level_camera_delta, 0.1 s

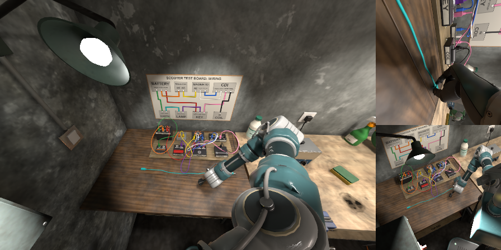R 248 704 370, 72 69 -2, 3 0 100, 0, tips 15 37 124, 16 58 125, 7 44 71, -10 40 62, -21 39 56. Base. Camera 717, 0 66 75, 100 0 0

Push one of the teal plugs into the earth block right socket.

R500500500t503528487i505474487m500500498r500500497l500501498 B500500500
